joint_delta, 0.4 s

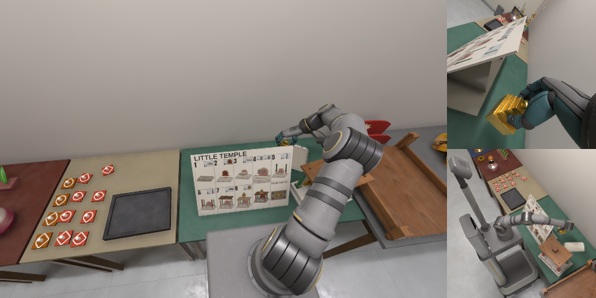R joints 46 52 18 69 24 72 -113, 500 -184 172, -1 3 -100, 35 94 2, 31, tips 13 15 104, 17 59 105, 3 59 105. Torso joints 583. Base. Camera 15 149 789, 62 -7 -78, -12 -99 0

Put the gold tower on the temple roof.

R596344480606568483585485t501518496i500488497m500494498 B500500500
